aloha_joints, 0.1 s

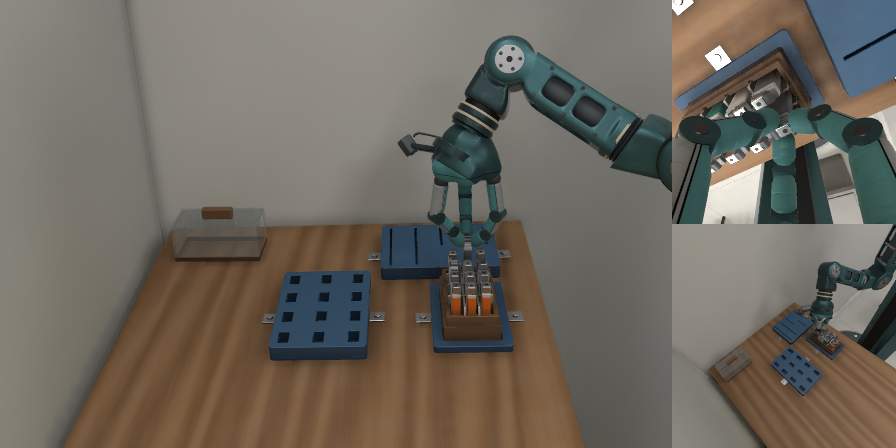R joints -19 0 119 32 -93 133, 360 157 106, -1 -1 -100, -26 -97 1, 9, tips 0 -13 151, 11 6 151, -11 7 152. Torso joints 732. Base. Camera -398 1017 686, 69 -57 -44, -66 -75 -6
[-0.333, -0.006, 2.070, 0.557, -1.629, 2.327, 0.06, 0.000, -0.013, 0.151, 0.011, 0.006, 0.151, -0.011, 0.007, 0.152, 0.732, 0.000, 0.000, 0.000]

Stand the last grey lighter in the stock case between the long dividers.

[-0.332, -0.011, 2.066, 0.558, -1.620, 2.320, 0.00, 0.000, 0.001, 0.143, -0.006, -0.003, 0.141, 0.006, -0.005, 0.140, 0.732, 0.000, 0.000, 0.000]
